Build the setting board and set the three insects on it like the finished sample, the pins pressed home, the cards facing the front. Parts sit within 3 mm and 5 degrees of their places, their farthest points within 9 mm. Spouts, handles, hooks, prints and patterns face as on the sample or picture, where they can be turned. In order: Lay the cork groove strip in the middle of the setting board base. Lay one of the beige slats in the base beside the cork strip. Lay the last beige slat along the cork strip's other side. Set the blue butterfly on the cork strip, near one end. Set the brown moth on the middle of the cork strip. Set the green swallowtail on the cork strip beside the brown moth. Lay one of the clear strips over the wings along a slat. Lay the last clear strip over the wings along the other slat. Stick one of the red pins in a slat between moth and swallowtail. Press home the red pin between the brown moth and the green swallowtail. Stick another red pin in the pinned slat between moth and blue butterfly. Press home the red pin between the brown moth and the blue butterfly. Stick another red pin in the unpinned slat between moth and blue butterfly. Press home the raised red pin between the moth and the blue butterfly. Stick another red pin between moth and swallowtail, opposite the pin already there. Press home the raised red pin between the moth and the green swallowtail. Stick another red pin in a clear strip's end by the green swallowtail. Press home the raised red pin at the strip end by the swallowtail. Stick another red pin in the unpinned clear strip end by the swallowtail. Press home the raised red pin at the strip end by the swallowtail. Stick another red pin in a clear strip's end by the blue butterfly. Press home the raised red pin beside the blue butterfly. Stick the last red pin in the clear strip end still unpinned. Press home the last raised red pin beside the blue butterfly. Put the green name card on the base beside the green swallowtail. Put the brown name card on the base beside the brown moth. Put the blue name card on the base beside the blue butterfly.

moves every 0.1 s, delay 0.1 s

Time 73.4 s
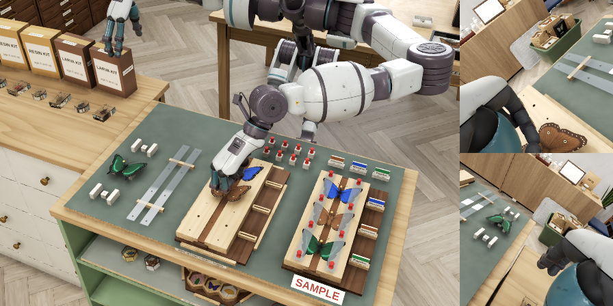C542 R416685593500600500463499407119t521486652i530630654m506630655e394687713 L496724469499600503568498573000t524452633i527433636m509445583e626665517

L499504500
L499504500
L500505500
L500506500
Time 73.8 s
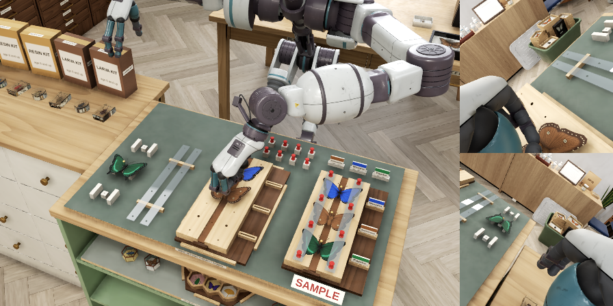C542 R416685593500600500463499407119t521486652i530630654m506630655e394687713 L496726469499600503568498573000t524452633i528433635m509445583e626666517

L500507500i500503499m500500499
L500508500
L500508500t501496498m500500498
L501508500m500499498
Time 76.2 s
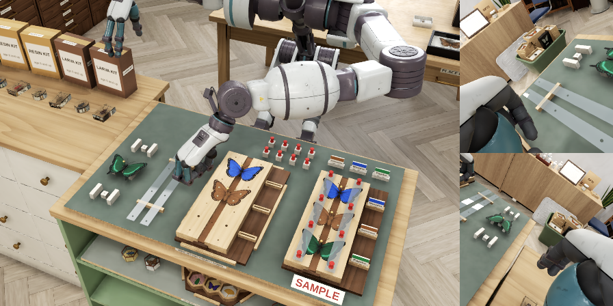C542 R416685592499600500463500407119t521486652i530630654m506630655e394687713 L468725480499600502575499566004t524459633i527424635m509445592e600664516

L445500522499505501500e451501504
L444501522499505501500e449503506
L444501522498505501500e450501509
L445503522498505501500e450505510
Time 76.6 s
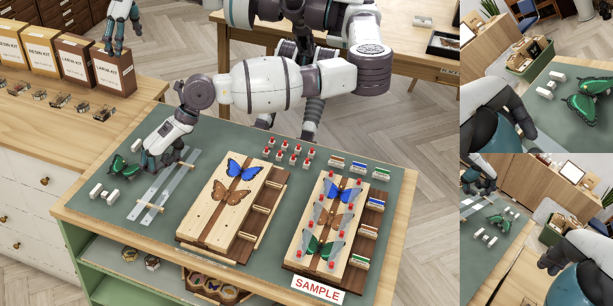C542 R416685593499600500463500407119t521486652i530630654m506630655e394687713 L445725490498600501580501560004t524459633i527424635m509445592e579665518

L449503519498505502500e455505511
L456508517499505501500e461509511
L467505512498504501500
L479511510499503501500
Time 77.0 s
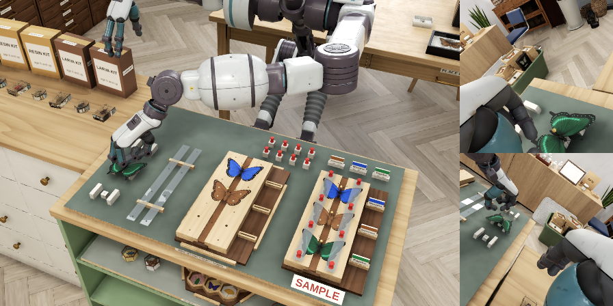C542 R416685592499600500463500407119t521486652i530630654m506630655e394687713 L425726497497600500584502554004t524459633i527424635m509445592e563668523

L489512504499502501500
L496511501
L500508499
hold
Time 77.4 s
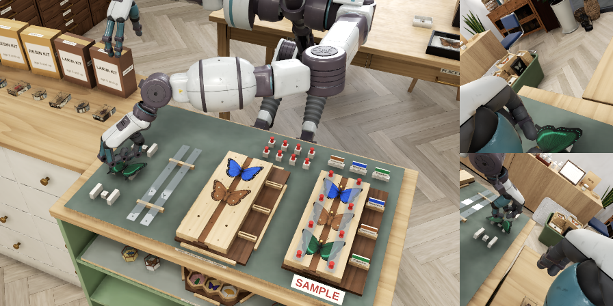C542 R416685592500600500463500407119t521486652i530630654m506630655e394687713 L421731499497600499585503552004t524459633i527424635m509445592e560671524

hold
hold
L501500501t500497500i500503500
L501500501500501501500t500495501i500504501
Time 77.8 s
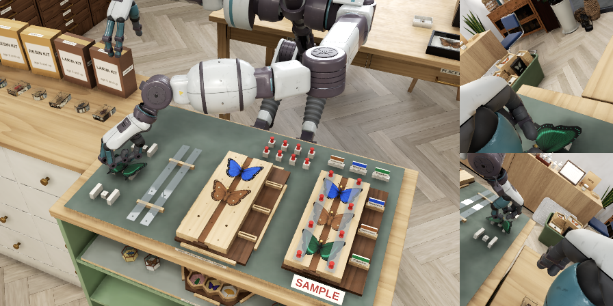C542 R416685593500600500463499407119t521486652i530630654m506630655e394687713 L421731499497600499585504552003t524459633i527425635m509445592e560671523

Li500504501
Lt500496500i500505500
Lt500497500i501506500
L500498500t500496500i501506500
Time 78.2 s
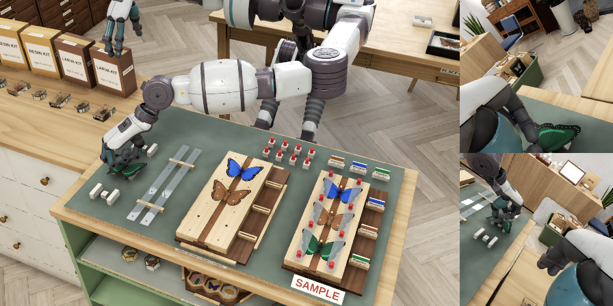C542 R416685593500600500463499407119t521486652i530630654m506630655e394687713 L421731499496600499586504551000t524454633i527431636m509445592e561671523

L500492500t500501500i500501500
L500486499t500499498i500501498m500500499
L503483497t501496497i501504497m500500496e502490500
L508483494t501495498i501505498e507487499
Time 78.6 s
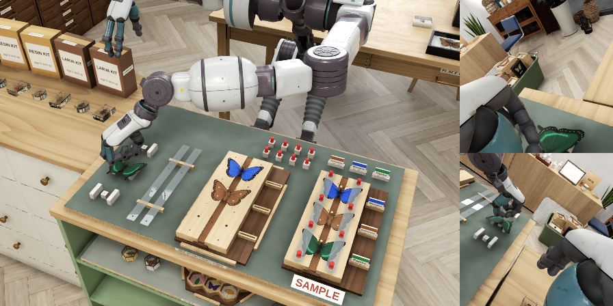C542 R416685593500600500463499407119t521486652i530630654m506630655e394687713 L421726499496600499586504551000t524452632i528433635m509445591e561669523

L517485487m500500496e516490496
L524487480m500500496
L533492473m500500496
L539495468m500500496
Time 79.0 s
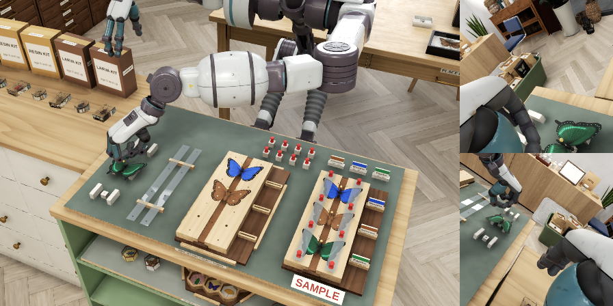C542 R416685593500600500463499407119t521486652i530630654m506630655e394687713 L430721492496600498586504551000t524451632i528435635m509445586e570666521

L543496465500499499500m500500496e536501490
L544498465t500499500i500501500m500500496e537499492
L544498465m500500499e536501493
L544499465m500500501e536504494
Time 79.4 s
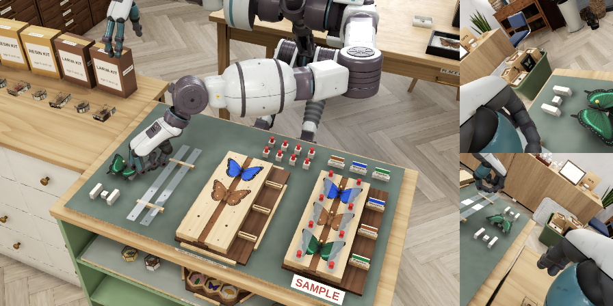C542 R416685593500600499463499407119t521486652i530630654m506630655e394687713 L448720477496600498585504552000t524451633i528435635m509445581e585667517

L544501465m500500503e534506495
L544502465e533507496
L544500465e531506497
L544501465m500500501e529506498
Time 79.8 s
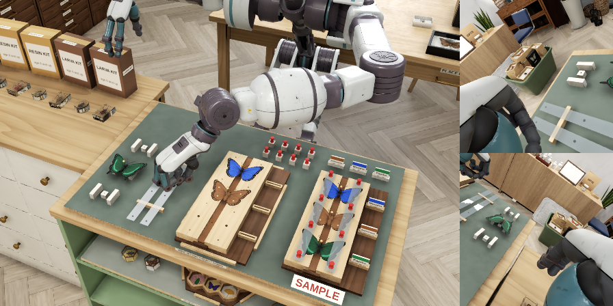C542 R416685592500600499463499407119t521486652i530630654m506630655e394687713 L466720462496600498585504552000t524451633i528435635m509445584e599669515

L542502467e527506499
L538503470e522506499
L530503476e518506500
L523504481e513506500
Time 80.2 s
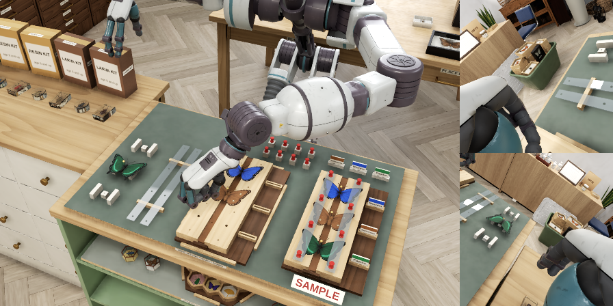C542 R416685592500600500463499407119t521486652i530630654m506630655e394687713 L482721450497600498585504552000t524451633i528435635m509445585e608672514

L514505489e508505500
L507506494e504504500
Le500501500
hold
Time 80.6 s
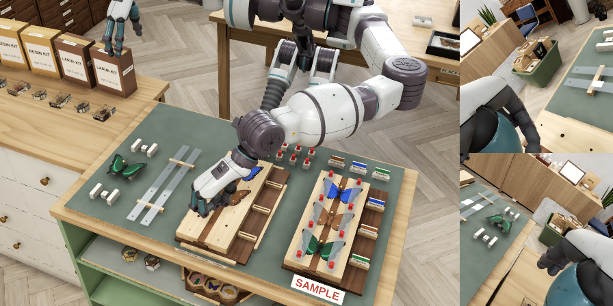C542 R416685593500600500463499407119t521486652i530630654m506630655e394687713 L485723447497600498585504552000t524451633i528435635m509445585e610674514

hold
hold
L499496501t500499499i500501499
L497491503t500501500i500498500m500500502
L490490508t500505500i499493500m500500503
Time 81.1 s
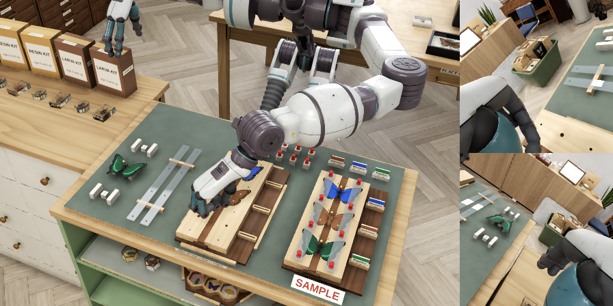C542 R416685592500600500463500407119t521486652i530630654m506630655e394687713 L485722447497600498585504552000t524451633i528434635m509445585e610673514

L482493514t500507500i499490500m499498505
L472496522i499492500m499500507e484494500
L465497527m500501505e480491501
L458498532e473492501
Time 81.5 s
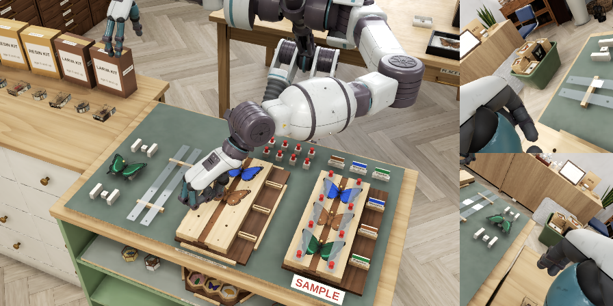C542 R416685593500600500463500407119t521486652i530630654m506630655e394687713 L477719454497600498585504552003t524458633i527425635m508445591e604670515

L455498535e470492502
L455500536e469493503
L455499535e468493504
L455500535e467495505
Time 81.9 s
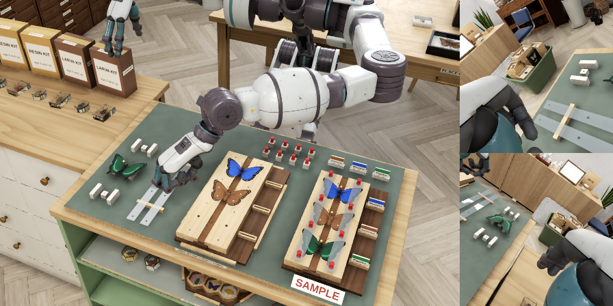C542 R416685593500600500463500407119t521486652i530630654m506630655e394687713 L459719468497600498585504552003t524458633i527424635m509446593e591667516

L454501536e464496506
L455500536e463496507
L456502536e464495509
L458505533e464497510
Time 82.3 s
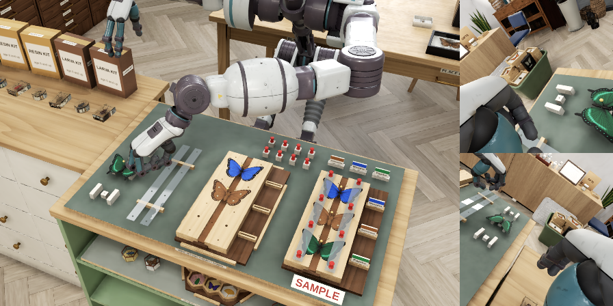C542 R416685593499600500463500407119t521486652i530630654m506630655e394687713 L441719483497600498585503552003t524458633i527424635m509446593e576666519

L461506531e465499510
L467511527e470506508
L473514522e476507507
L480516515e483506506
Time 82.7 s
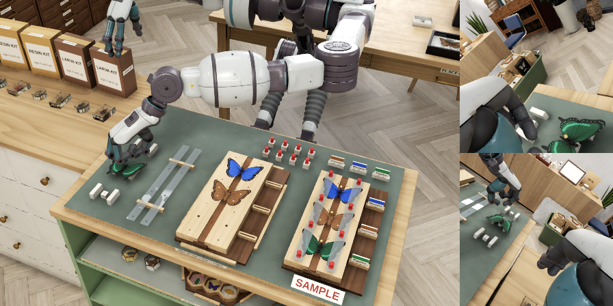C542 R416685593500600500463500407119t521486652i530630654m506630655e394687712 L426723495497600498585503552003t524459633i527424635m509446593e564667523

L487517511e489506504
L494518506e494509501
L498516502e499509499
L500509499e501505499
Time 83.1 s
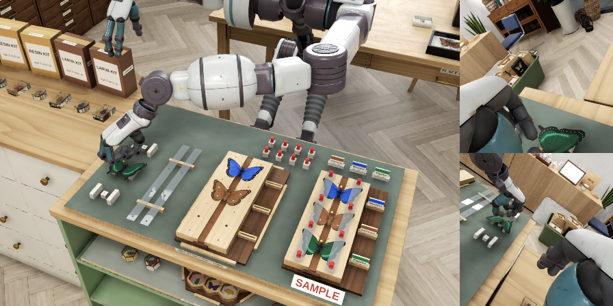C542 R416685593500600500463499407119t521486652i530630654m506630655e394687713 L421729499497600498585504552003t524459633i527424635m509446593e560670524

Le501500500
hold
hold
hold
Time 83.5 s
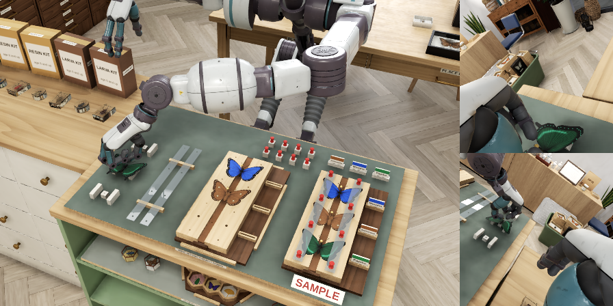C542 R416685593500600500463499407119t521486652i530630654m506630655e394687713 L421731499497600498585504552003t524459633i527424635m509446593e560670524

hold
hold
L499500499
hold
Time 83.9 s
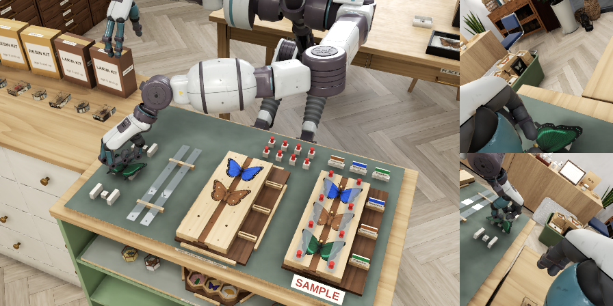C542 R416685592500600500463500407119t521486652i530630654m506630655e394687713 L421731499497600498585504552003t524459633i527424635m509446593e560670524

hold
L500500500
hold
L501499501
L501499502
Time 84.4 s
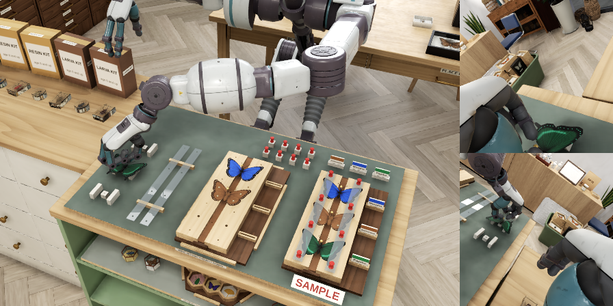C542 R416685593500600500463499407119t521486652i530630654m506630655e394687713 L421731499497600498585504552003t524459633i527424635m509446593e560670524

L501500502500501501500
hold
hold
hold
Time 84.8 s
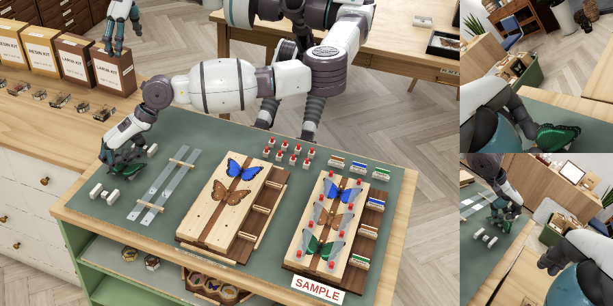C542 R416685593500600500463499407119t521486652i530630654m506630655e394687713 L421731499496600498586505551003t524459633i527424635m509446593e561670523

hold
hold
L500500501
L501499501
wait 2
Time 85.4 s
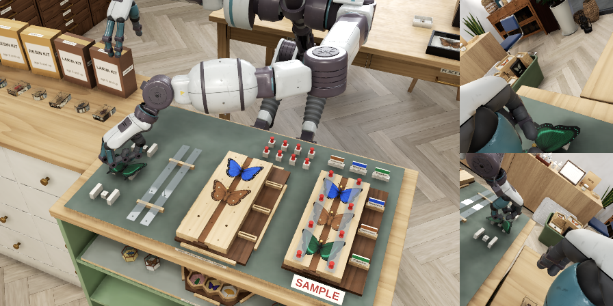C542 R416685593500600500463499407119t521486652i530630654m506630655e394687713 L421731500496600498586504551003t524459633i527424635m509446593e561670523

hold
L499501499500499499500
L498502499
hold
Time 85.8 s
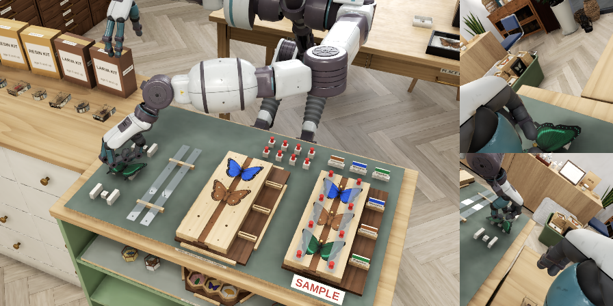C542 R416685593500600500463499407119t521486652i530630654m506630655e394687713 L421731499497600498585504552003t524459633i527424635m509446593e560670524

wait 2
Lt500497501i500502500
Lt500494500i500505500
Lt500494500
Li500505500
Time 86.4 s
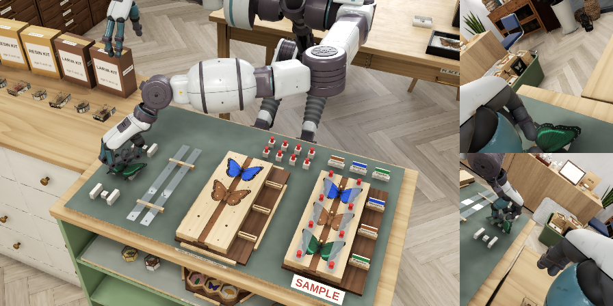C542 R416685593500600500463499407119t521486652i530630654m506630655e394687713 L421731499497600498585504552000t524455633i527427636m509446593e560670524

Lt500497500i500505500
Lt500503500i500505500
Lt500501499i500501499
Lt501498498i501502498m500500498
